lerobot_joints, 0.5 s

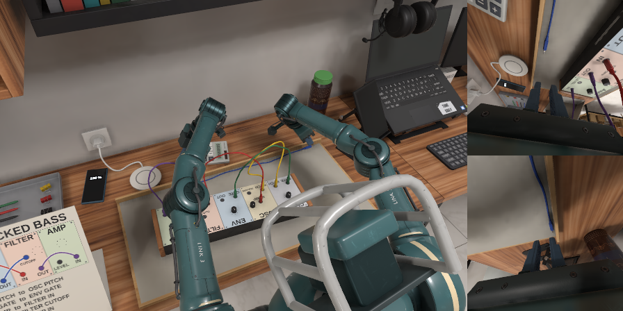R joints 103 14 -112 42 -97 97 -70, 639 -282 86, 4 -51 -86, 100 7 1, 18. L joints 108 -2 -116 33 -85 109 -60, 605 172 140, -4 52 -85, -100 -7 1, 18. Torso joints 191. Base. Camera -129 253 919, 66 -23 -71, -32 -95 0
{"right_j1.pos": 102.6, "right_j2.pos": 13.7, "right_j3.pos": -112.5, "right_j4.pos": 41.7, "right_j5.pos": -96.6, "right_j6.pos": 97.3, "right_j7.pos": -69.8, "right_grip.pos": 17, "left_j1.pos": 107.5, "left_j2.pos": -1.6, "left_j3.pos": -116.1, "left_j4.pos": 32.8, "left_j5.pos": -85.2, "left_j6.pos": 108.7, "left_j7.pos": -60.2, "left_grip.pos": 17, "t1.pos": 190.9, "forward.pos": 0.0, "left.pos": 0.0, "turn_left.pos": 0.0}

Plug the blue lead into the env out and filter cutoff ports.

{"right_j1.pos": 102.4, "right_j2.pos": 13.6, "right_j3.pos": -112.4, "right_j4.pos": 41.5, "right_j5.pos": -96.5, "right_j6.pos": 97.3, "right_j7.pos": -70.0, "right_grip.pos": 17, "left_j1.pos": 107.4, "left_j2.pos": -1.8, "left_j3.pos": -116.1, "left_j4.pos": 32.4, "left_j5.pos": -85.2, "left_j6.pos": 108.8, "left_j7.pos": -60.4, "left_grip.pos": 17, "t1.pos": 190.9, "forward.pos": 19.6, "left.pos": -19.0, "turn_left.pos": 0.0}
